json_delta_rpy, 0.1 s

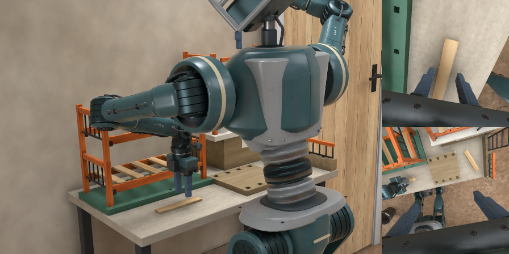R 389 -288 1281, -1 0 -100, 0 -100 0, 110. L 387 28 828, 0 0 -100, -100 0 0, 44. Base. Camera -863 927 1406, 78 -58 -23, -61 -79 -4

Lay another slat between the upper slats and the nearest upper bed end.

{"left": {"position": {"x": 0.8, "y": 0.7, "z": -8.9}}}
